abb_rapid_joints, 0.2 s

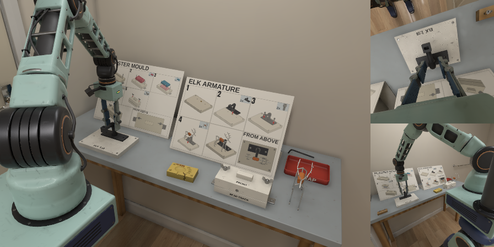R joints -39 52 -9 81 10 48 23, 520 317 80, 0 0 -100, -6 100 0, 38. Torso joints 418. Camera -206 -438 636, 77 43 -48, 50 -87 2
MoveAbsJ [-38.7,51.6,-9.1,81.3,9.9,47.8,23.0], vmax, fine, tool0;
g_MoveTo 38.1;
Set_torso [417.9];

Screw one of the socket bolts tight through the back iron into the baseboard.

MoveAbsJ [-38.7,51.5,-9.1,81.3,9.9,47.9,22.9], vmax, fine, tool0;
g_MoveTo 40.8;
